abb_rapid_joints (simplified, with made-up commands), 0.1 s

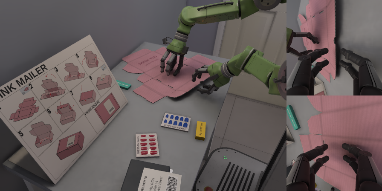R joints -18 -18 76 17 47 -75 130, 474 36 32, 8 44 -89, -17 -88 -45, 35, tips 18 -23 147, 18 28 148, -18 32 148, -18 -23 147. L joints -56 -59 35 100 -24 -55 76, 307 63 46, 67 -18 -72, -70 19 -69, 30, tips 19 23 147, 18 -23 147, -18 -23 147, -18 22 146. Torso joints 786. Base. Camera 33 893 612, 45 -66 -60, -83 -56 0
T_ROB_R: MoveAbsJ [-17.9,-18.2,75.6,17.2,47.4,-75.1,130.0], v10, fine, tool0;
T_ROB_R: g_MoveTo 35.2;
T_ROB_R: Set_thumb [18.4,-22.9,146.6];
T_ROB_R: Set_index [18.4,28.3,148.2];
T_ROB_R: Set_middle [-18.4,31.8,147.8];
T_ROB_R: Set_ring [-18.4,-22.7,146.7];
T_ROB_L: MoveAbsJ [-56.4,-59.2,35.1,99.9,-24.2,-54.8,75.6], v10, fine, tool0;
T_ROB_L: g_MoveTo 29.9;
T_ROB_L: Set_thumb [18.6,22.9,146.7];
T_ROB_L: Set_index [18.4,-23.0,146.7];
T_ROB_L: Set_middle [-18.4,-23.0,146.7];
T_ROB_L: Set_ring [-18.4,21.8,146.5];
Set_torso [785.5];
Set_base [0.0,0.0,0.0];

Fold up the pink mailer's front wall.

T_ROB_R: MoveAbsJ [-17.8,-15.4,71.7,16.3,47.1,-72.8,128.3], v200, fine, tool0;
T_ROB_R: g_MoveTo 30.5;
T_ROB_R: Set_thumb [18.4,-23.5,147.2];
T_ROB_R: Set_index [18.4,23.4,147.2];
T_ROB_R: Set_middle [-18.4,35.8,148.8];
T_ROB_R: Set_ring [-18.4,-23.0,146.8];
T_ROB_L: MoveAbsJ [-51.7,-58.2,33.7,97.9,-24.9,-49.1,70.8], v200, fine, tool0;
T_ROB_L: g_MoveTo 30.4;
T_ROB_L: Set_thumb [18.6,22.8,146.7];
T_ROB_L: Set_index [18.4,-22.7,146.8];
T_ROB_L: Set_middle [-18.4,-22.7,146.8];
T_ROB_L: Set_ring [-18.4,22.3,146.6];
Set_base [-0.1,-0.1,0.0];
